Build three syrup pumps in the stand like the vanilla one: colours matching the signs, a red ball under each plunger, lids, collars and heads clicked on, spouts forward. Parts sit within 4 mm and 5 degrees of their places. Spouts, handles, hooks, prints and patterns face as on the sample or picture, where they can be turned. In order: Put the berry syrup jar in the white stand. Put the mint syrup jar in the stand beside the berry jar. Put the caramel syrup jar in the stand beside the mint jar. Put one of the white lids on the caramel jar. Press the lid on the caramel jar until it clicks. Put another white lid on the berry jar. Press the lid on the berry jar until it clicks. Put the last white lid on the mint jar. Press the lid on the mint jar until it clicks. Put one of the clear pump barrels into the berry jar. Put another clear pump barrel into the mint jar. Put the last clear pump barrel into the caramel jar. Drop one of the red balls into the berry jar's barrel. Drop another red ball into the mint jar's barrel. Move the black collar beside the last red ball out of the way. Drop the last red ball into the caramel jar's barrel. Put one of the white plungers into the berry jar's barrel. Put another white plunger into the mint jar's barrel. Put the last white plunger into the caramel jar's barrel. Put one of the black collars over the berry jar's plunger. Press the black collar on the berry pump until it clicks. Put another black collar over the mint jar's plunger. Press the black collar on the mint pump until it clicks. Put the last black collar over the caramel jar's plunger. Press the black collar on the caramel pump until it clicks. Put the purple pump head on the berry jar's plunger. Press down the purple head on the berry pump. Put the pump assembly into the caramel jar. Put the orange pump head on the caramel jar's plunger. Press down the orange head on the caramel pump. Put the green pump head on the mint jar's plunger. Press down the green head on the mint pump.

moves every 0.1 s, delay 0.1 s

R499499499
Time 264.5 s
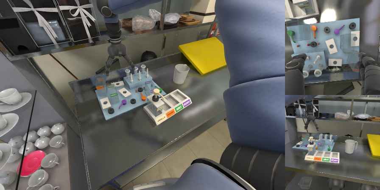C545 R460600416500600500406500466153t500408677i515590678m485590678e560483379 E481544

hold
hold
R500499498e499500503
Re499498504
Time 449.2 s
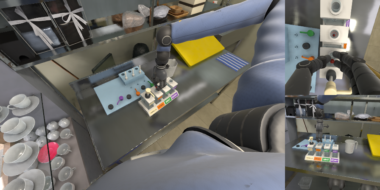C554 R525653388500600500562500422005t500484677i515509677m485514678e626529379 E476553

R500509498
R500506498
R500502498
hold
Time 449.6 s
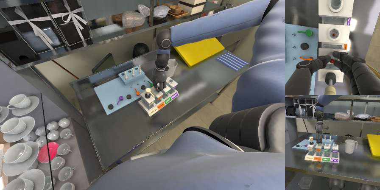C554 R526657388500600500562500422005t500484677i515509677m485513677e625531380 E476553

hold
Rt500501500m500498500
Rt500501500m500500501
R499498499t500499500i500502500m500502500
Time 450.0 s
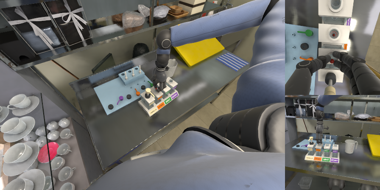C554 R526657388500600500562500422005t500484677i515509677m485513677e625531380 E476553

R499496498t500497500i500503500m500503500
R500492498t500496499i500505500m500504499
R499485500t500492500i500511501m500508500
R495479507t500494500i500511501e501489498
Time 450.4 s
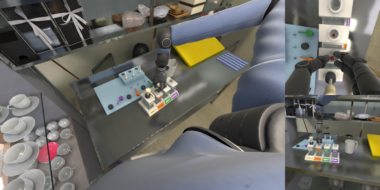C554 R526655388500600500562500422012t500480677i515512677m485517677e626531379 E476553

R491476516
R486477529
R481482539i500502500
R479487546e475492513
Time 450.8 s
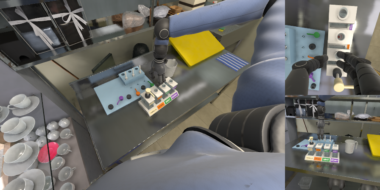C554 R521646397500600500563500422025t500475677i515522678m485523678e623526380 E476553

R478491547e472492514
R477493548e472494514
R477495548e471497514
R478496548e470499514
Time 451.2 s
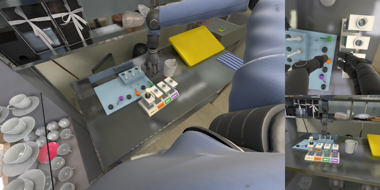C554 R512644417500600499562500422025t500475677i515523678m485523678e611522386 E476553

R478496548e466501515
R477496548e466500514
R477496548e463501514
R477499548e460503514
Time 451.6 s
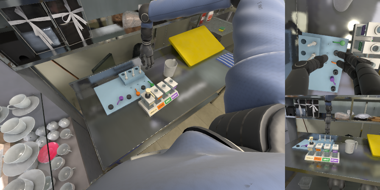C554 R504643435500600499562499422025t500475677i515523678m485523678e597521391 E476553

R478503546e461507513
R481509540e463511512
R485514532e469514510
R491520520e478516508
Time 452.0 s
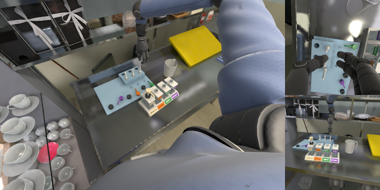C554 R495645456500600499563499422025t500475677i515523678m485523678e581522396 E476553

R496523509e486517506
R499519501
R500512498
R500504498
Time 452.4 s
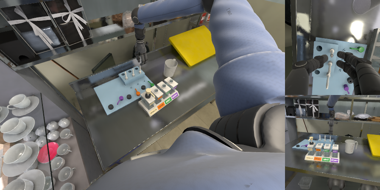C554 R493654460500600500563500422025t500475677i515523678m485523678e575528398 E476553

hold
hold
hold
hold
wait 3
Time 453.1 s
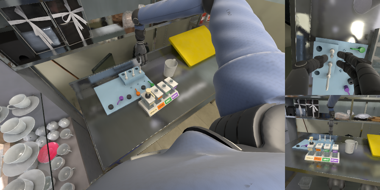C554 R493655460500600501563500422025t500475677i515523678m485523678e575529399 E476553

R499507499t500505500i500496500m500497500
R499515499t500506500i500495500m500496500
R499523499t500506500i500495500
R500524500t500506500i500495500m500496500
R500521499t500506500i500495500m500496500
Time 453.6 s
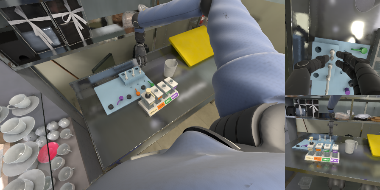C554 R493661461500600500563500422017t500481677i515519678m485520678e574532399 E476553

R500514499t500506500i500495500m500496500
R499506498t500506500i500495500m500496500
R500503498t500506500i500495500m500496500
Rt500500499i500495500m500501501
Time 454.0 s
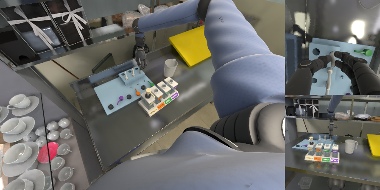C554 R493668461500600500563500422005t500487677i515513678m485516678e573536400 E476553

R500501498t500499499i500495500m500501500
Rt500504498i500499499m500498499
Rt500508498i500498498m500495498
hold
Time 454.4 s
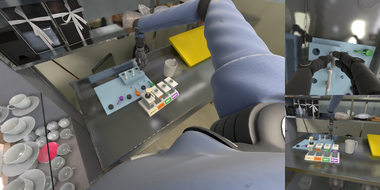C554 R493668461500600501563500422002t500488676i515508678m485516678e573537400 E476553

Rt500505499
Rt500505498m500494498
R500497498t500507497i500498499m500491497
R500493498t500508497
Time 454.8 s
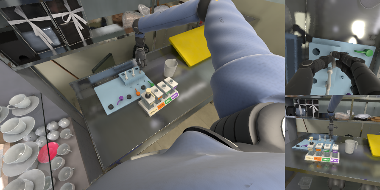C554 R493668461500600501563501422000t500490676i515507676m485517678e573537400 E476553

R500483498i500498499
R499473498t500504498i500500501m500492497
R499466498t500502499i500502501m500494498e499482498
R500463498
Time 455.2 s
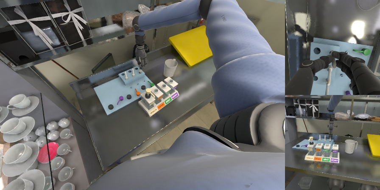C554 R493663460500600501563501422000t500491676i515506676m485517678e575534399 E476553

R506462493
R514463488
R526464480
R535467473t500504499i500499500m500493498
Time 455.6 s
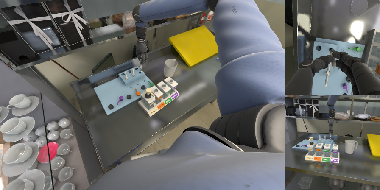C554 R496648459500600501563501422000t500490676i515508677m485517678e580525397 E476553

R540470468t500505498m500492497
R542474467t500506498i500498499e546489481
R543477467i500498499m500491497e546491479
R542478466t500507497i500497499m500490496e545495478
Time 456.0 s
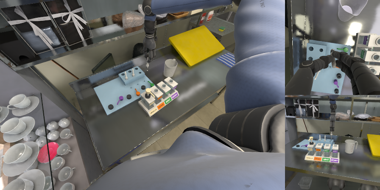C554 R511636447500600502562501422000t500491676i515507677m485517678e600519390 E476553

R543479466e548498475
R543479466e546501474
R544479466e546503472
R544479465e545504470
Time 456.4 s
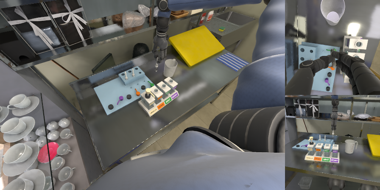C554 R529628434500600502562502422000t500491676i515506676m485517678e621517379 E476553

R544481465e545507468
R543484466e542510468
R537492471e534505471
R531500476e527504475
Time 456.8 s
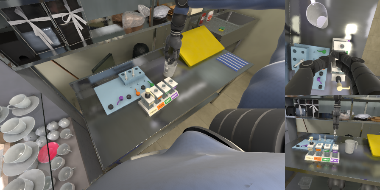C554 R548620421499600501562502422000t500491676i515506676m485517678e640519365 E476553

R520511483e517508485
R511518490t500504499i500501500m500491497
R504518495t500502500i500502501m500493498
R501513498
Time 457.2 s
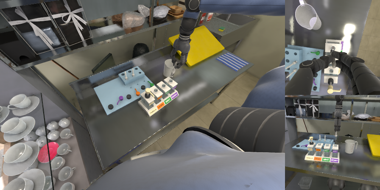C554 R557624414500600501562501422000t500491676i515506676m485517678e648522358 E476553

R500507498t500503499
Ri500501500
hold
hold
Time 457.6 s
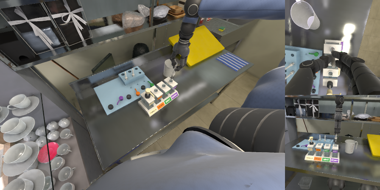C554 R558629413500600500562500422000t500490677i515507677m485516678e649523358 E476553

hold
hold
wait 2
R498501499
R498504501
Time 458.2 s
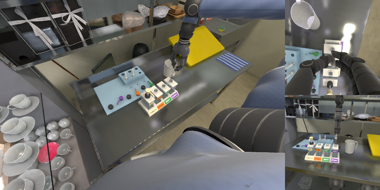C554 R558628414500600500562500422000t500490677i515508677m485516678e649523358 E476553

R498507502501500500500
R498507501
R499508499501500499500
R499508499
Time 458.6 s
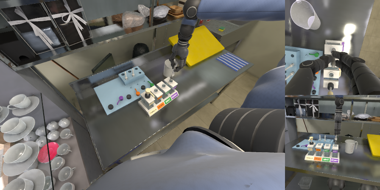C554 R557632415500600501562501422000t500490677i515508677m485516678e648524359 E476553

R499511499501500500500
R499516499e500505501
R500522498t500504498m500493497
R500525498t500505498i500499500m500492497
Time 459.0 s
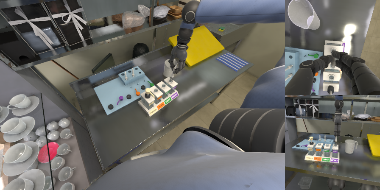C554 R557637415500600502562501422000t500490677i515508677m485516678e647525361 E476553

R500526499i500498499
R500526499t500506498m500491497
R500525499t500507497i500497499m500490497
R500524498m500490496
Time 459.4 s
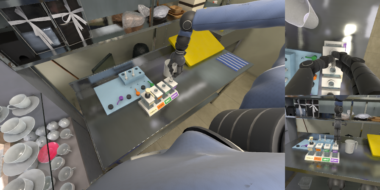C554 R557646415501600502563501422000t500490677i515507676m485516678e646528362 E476553

R500518498
R500512498
R500506498
hold
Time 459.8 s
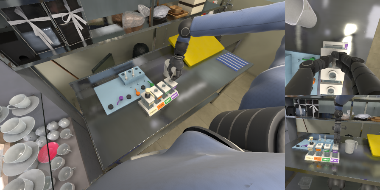C554 R557655415501600502562501422000t500491677i515505676m485517678e645531364 E476553

hold
hold
R499499498t500503499i500499500m500495499
R499498498t500501500i500500501m500499500
Rt500498500i500502500m500501500
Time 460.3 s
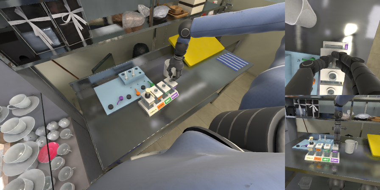C554 R557655415500600502562501422000t500491677i515505676m485517678e645531364 E476553

R500496498t500497500i500503500m500503500
R500490498t500496499i500505499m500504499
R499483499t500489499i500510500m500508499
R498473499t500487500i500514501m500509500
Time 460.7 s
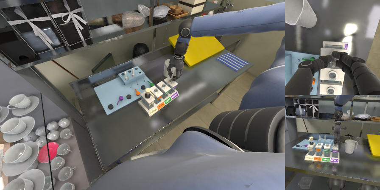C554 R557654415500600502562501422003t500488677i515507676m485519678e646531363 E476553

R496466500t500490500m500505500
R488467504i500508501m500499500
R478474508i500504501
R464482515m500497500
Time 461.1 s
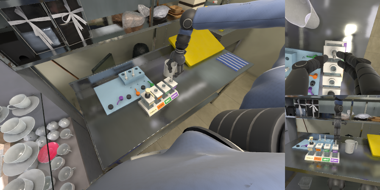C554 R555642416500600502562502422026t500476676i515521677m485526678e646528362 E476553

R454489519e459482531
R448494522e453483533
R447498521e451489532
R448501521e451494530
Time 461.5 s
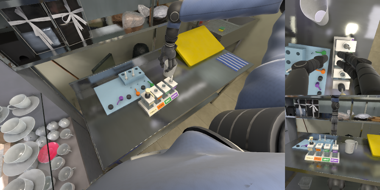C554 R538638423501600502562501422026t500475676i515523678m485524678e629520374 E476553

R448501521500500501500e451497528
R448502522e450498526
R447502522e449500524
R447502522e448501522
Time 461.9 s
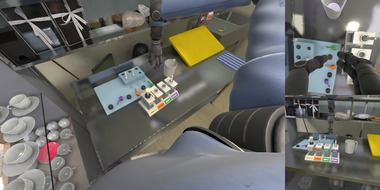C554 R517639433501600501562500422026t500475676i515523678m485524678e608517386 E476553

R447502522500500501500e447503520
R447504521
R448506521
R453512519
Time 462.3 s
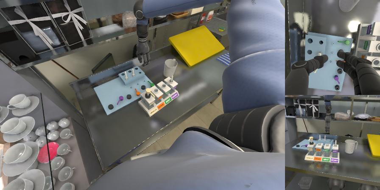C554 R495640442500600500562500422026t500475676i515523678m485524678e586517394 E476553

R460517517
R474523510
R486525505
R495521501
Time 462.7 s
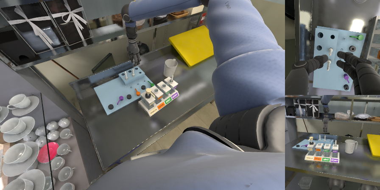C554 R478648449500600500562500422026t500475676i515523678m485523678e568522399 E476553

R499514499
R500505498
R500501498
hold
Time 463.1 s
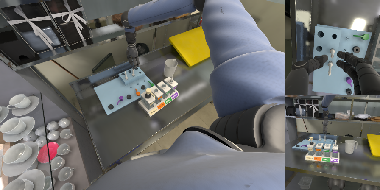C554 R477655450500600500562500422026t500475676i515523678m485523678e566527400 E476553

hold
hold
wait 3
R500506498t500504500i500496500m500497500e495503501
R500515499i500495500m500496500e494508502
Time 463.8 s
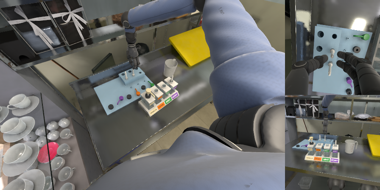C554 R477655450500600501562501422026t500475676i515523678m485523678e566527400 E476553

R500522499t500504500m500496500
R499524499t500504500i500495500m500496500
R500521499t500504500i500495500m500496500
R499514499t500504500i500495500m500496500
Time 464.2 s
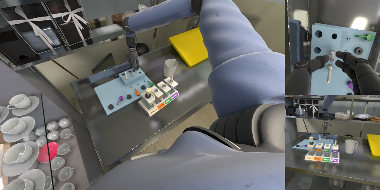C554 R477664450500600500562500422017t500480676i515518678m485519678e564531401 E476553

R499507498t500504500i500495500m500496500
R499502498t500504500i500495500m500496500
R500500498t500504500i500495500m500496500
R500500498t500504500i500495500m500496500
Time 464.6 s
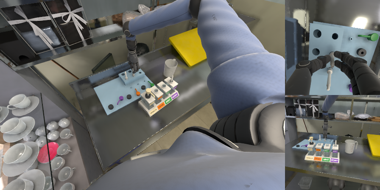C554 R477668450500600501562501422006t500485676i515512678m485515678e564534401 E476553

Rt500501500i500499500m500499500
Rt500503498i500499498m500497498
Ri500499498
Rt500505498i500497499m500495498
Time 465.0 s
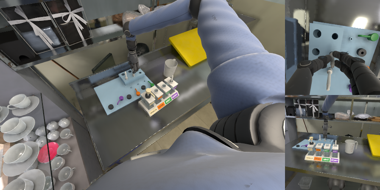C554 R477669450500600501562501422003t500486677i515509678m485514678e564534401 E476553

Rt500506499i500497500m500494499
R499496499t500508498i500496499m500492498
R500492499
R500482498t500507497i500497499m500491497
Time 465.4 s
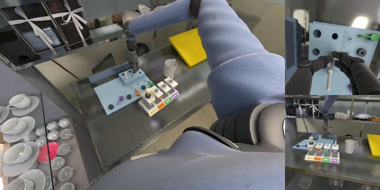C554 R477668450500600501562501422000t500488676i515505676m485514678e564534401 E476553

R499473498m500490496
R499466498
R501464497
R507462494
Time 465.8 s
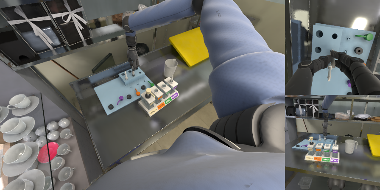C554 R477659450500600501563501422000t500489676i515504676m485514678e566529400 E476553

R514463488e516480494
R525465479e529479491
R534467472
R540471467
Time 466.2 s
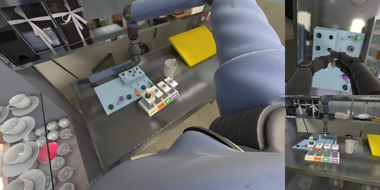C554 R483645445500600501562501422000t500489676i515503676m485514678e575520397 E476553

R542475466
R542478465
R542479465e547492480
R542479465
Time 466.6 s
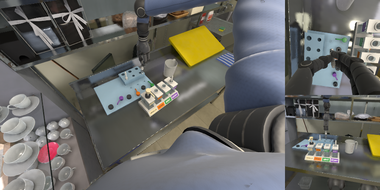C554 R500634433499600502562502422000t500489676i515503676m485514678e596515390 E476553

R542478465
R543479464
R543479464e546501473
R543482465e546502471
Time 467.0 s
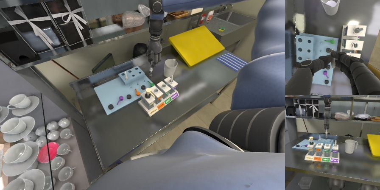C554 R518625419499600502562502422000t500489676i515503676m485514678e617513380 E476553

R542484465e544504470
R538492469e537501472
R531500474e530502476
R520511482e517508487
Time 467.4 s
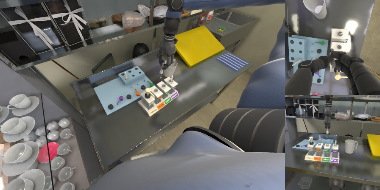C554 R535620406499600502562502422000t500489676i515503676m485514678e635513368 E476553

R511519490e510512495
R504519496
R501514498
R500506498
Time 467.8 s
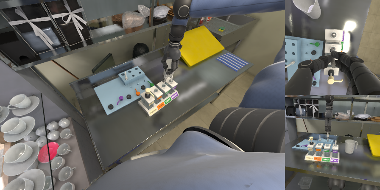C554 R541627401500600501562501422000t500489676i515503676m485514678e640516365 E476553

R499501498
hold
hold
hold
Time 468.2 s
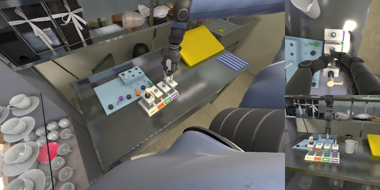C554 R541629401500600500562500422000t500489676i515503676m485514678e640517365 E476553

hold
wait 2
R499501499499500500500
R499505499497500499500
R499507499496500499500
